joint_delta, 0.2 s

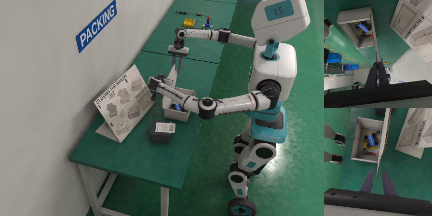R joints 83 24 -69 58 85 -95 -57, 604 -161 183, 0 21 -98, 100 -1 0, 28. L joints 87 31 -83 53 140 -74 104, 606 75 271, -2 -85 -53, 100 -1 -1, 7. Torso joints 387. Base. Camera 242 1422 1341, 21 -70 -68, -96 -28 0

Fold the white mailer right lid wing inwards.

R500500500500500500500472 L500500500500500500500493 B500500500
